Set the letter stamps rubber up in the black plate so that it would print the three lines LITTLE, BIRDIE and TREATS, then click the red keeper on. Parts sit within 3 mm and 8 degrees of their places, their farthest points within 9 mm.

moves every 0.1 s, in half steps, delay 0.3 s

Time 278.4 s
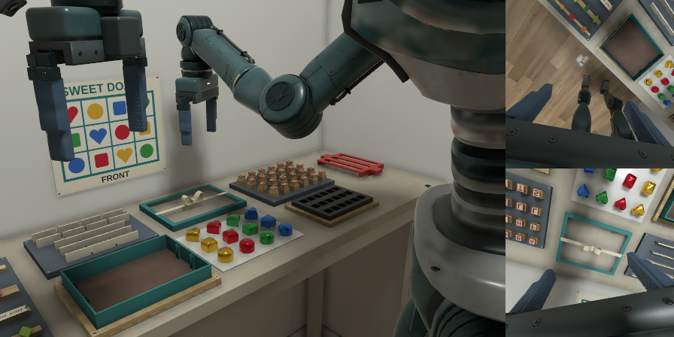C518 R473558475498600501467501406110e517532421 L463529358500600500534500594110e464480283

R520490562519478514500e560536566
R523486558521472514500e570534571
R524484548521466512500e580530574
R523488534521462508500e587524576
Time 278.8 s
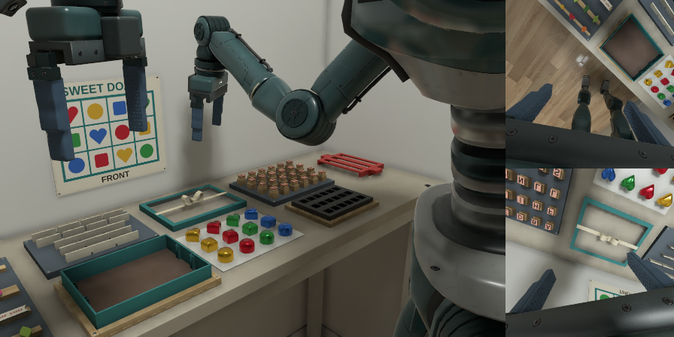C518 R476557487489599511474508404110e525538432 L463529358500600500534500594110e464480283

R522494518520456504500e593514579
R522504506514454497500e595502579
R524518496511454493500e593490579
R527532490505456488500e592480575
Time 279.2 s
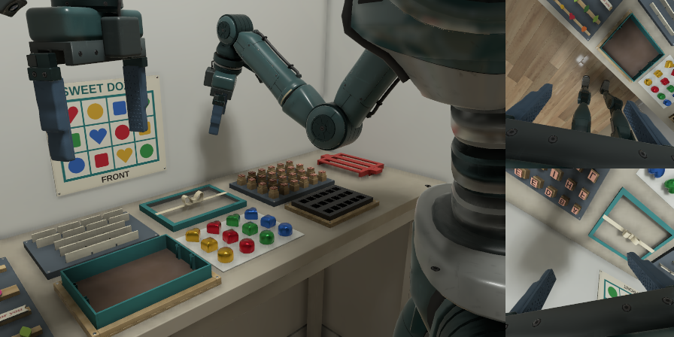C518 R481554497477595522496521402110e541545447 L463529358500600500534500594110e464481283

R536544485499460484500e586470570
R544548482496464482500e580462564
R552550479492468481500e575458557
R558548477490472481500e567454552
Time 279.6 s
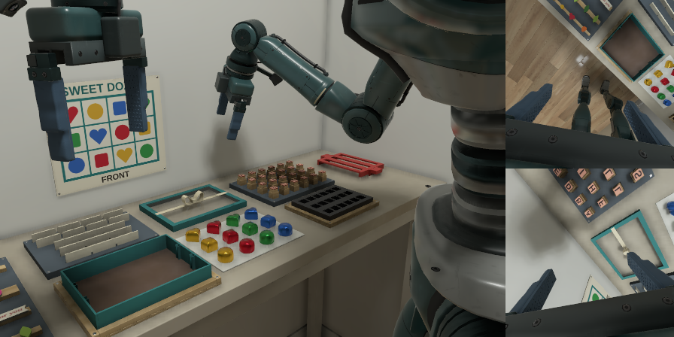C518 R486558497474594521529529409110e561543463 L463529358500600500534500594110e464481283

R562544478488478479500e558452546
R560540479488482479500e547454538
R556534483490486481500e537458530
R550526484489490485500e530466523
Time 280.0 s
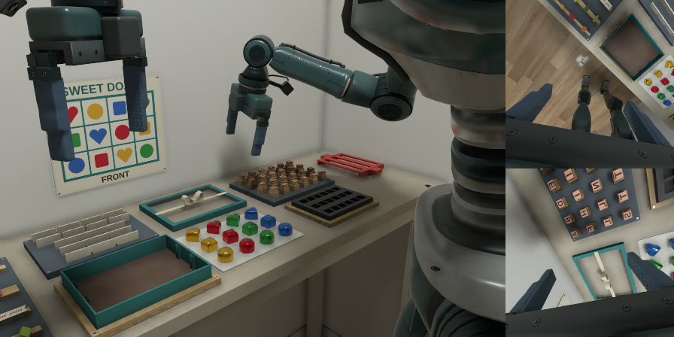C518 R497568493483598512554519418110e577534476 L463529358500600500534500594110e464481283

R539518488491492489500e522472518
R527512492495496491500e513482511
R514506497e505490507
R506502499498500498500
